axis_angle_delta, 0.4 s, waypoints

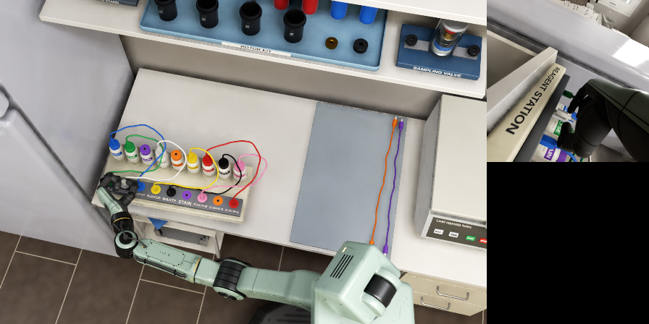R 503 671 844, 94 -27 -23, 28 96 3, 11, tips 22 34 129, 24 76 129, 8 53 85, -13 48 77. Base. Camera -177 210 2530, 41 4 -91, 6 -100 -2

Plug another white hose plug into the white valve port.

position: 0.1 0.1 -0.1; rotation: -0.26 0.10 -0.96 0.4; gripper: 0.7; thumb: 0.0 0.6 0.0; index: 0.0 -0.2 0.2; middle: 0.0 0.0 0.3; ring: 0.0 0.0 0.3
